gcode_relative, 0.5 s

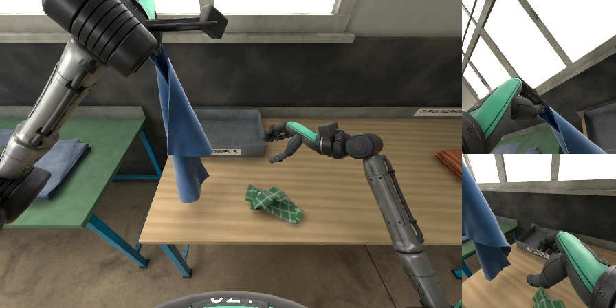R 463 -113 350, 8 66 -74, 95 16 25, 62, tips 15 9 124, 21 85 125, 4 85 126, -13 86 122, -28 88 109. L 482 149 606, 68 17 -71, -68 -19 -71, 0, tips 15 -42 125, 21 -54 127, 4 -52 127, -13 -47 122, -28 -49 109. Base. Head 0 45. Camera 83 0 703, 71 0 -71, 0 -100 0

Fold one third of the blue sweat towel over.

T1 G91 G1 X0.0 Y0.0 Z0.0 A0.0 B0.0 C0.0 S61.8
T2 G91 G1 X0.0 Y0.0 Z0.0 A0.0 B0.0 C0.0 S0.4
